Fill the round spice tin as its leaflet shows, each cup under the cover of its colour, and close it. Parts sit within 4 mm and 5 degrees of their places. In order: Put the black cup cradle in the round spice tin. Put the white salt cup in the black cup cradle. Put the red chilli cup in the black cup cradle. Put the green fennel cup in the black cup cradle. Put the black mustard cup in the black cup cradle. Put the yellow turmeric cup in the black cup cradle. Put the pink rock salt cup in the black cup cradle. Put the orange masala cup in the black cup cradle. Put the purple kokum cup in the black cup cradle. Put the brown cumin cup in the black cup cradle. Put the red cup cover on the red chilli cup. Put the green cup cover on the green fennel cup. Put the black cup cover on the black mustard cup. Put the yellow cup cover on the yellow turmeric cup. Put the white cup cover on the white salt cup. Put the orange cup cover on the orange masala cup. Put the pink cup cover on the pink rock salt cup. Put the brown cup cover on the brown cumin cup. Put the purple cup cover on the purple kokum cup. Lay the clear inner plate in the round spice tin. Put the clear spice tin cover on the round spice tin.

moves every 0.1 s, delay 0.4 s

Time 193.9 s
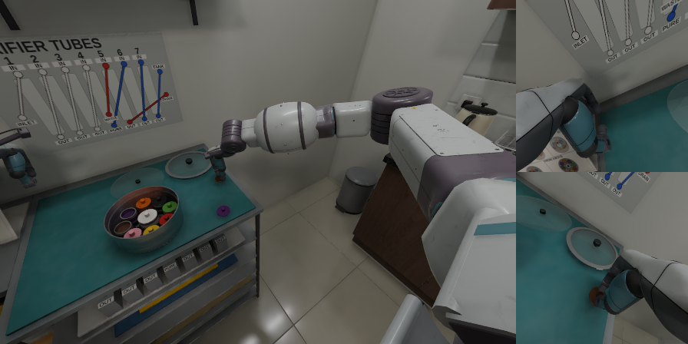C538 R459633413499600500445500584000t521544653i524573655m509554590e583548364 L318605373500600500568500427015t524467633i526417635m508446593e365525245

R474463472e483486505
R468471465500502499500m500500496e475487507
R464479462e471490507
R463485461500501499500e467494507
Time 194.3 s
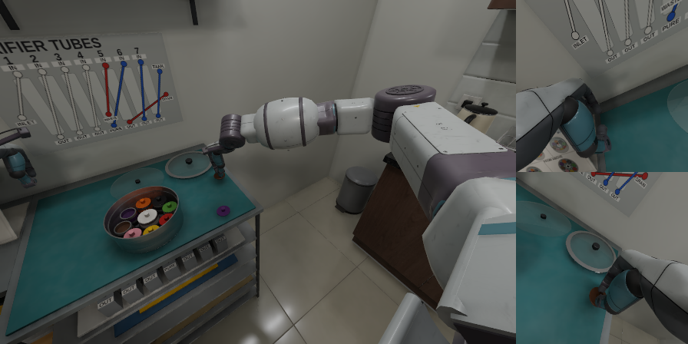C539 R458626412499600500445500584000t521544653i524573655m509554585e584547363 L318605373500600500568500427015t524467633i526417635m508446593e365525245

R463488461500501500500m500501498e464495506
R463493459e462497506
R462492459500501500500e460497505
R462495458500501499500e457498504
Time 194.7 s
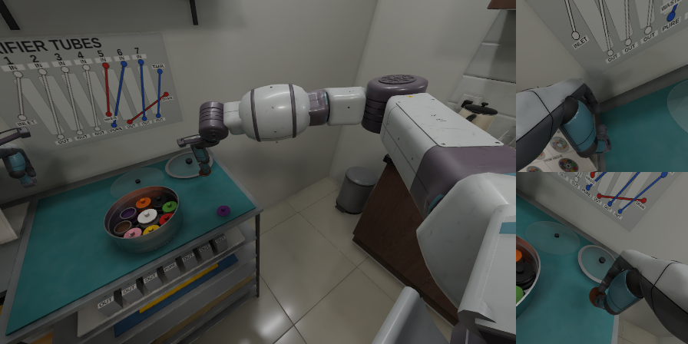C538 R448614401500600500447500585000t521544653i524572655m509555581e575542366 L318605373500600500568500427015t524467633i526417635m508446593e365525245

R461495459500502500500e456498502
R462497459e454498500
R462500459e452500498
R462500459500501499500e450500496
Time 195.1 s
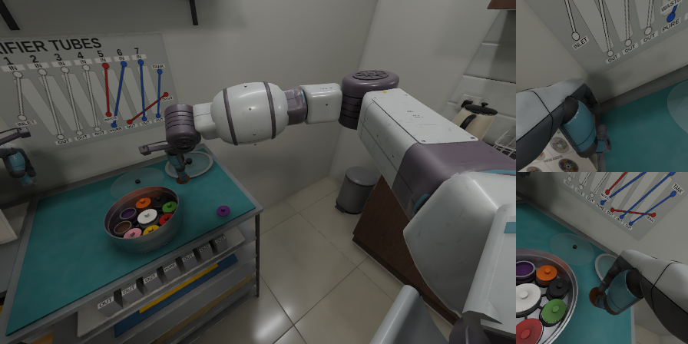C538 R432610385499600500448500585000t521544653i524572655m509556579e560540369 L318605373500600500568500427015t524467633i526417635m508446593e365525245

R462502459e450502494
R462505459500502500500e450504492
R467512464e456507491
R475518473e466510492
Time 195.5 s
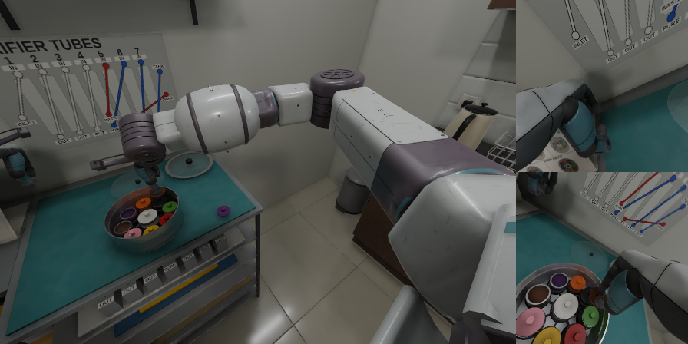C538 R415608366500600500450500587000t521544653i524572655m509556579e542540369 L318605373500600500568500427015t524467633i526417635m508446593e365525245

R486518484e481510495
R495515493e490509497
R499508499
hold
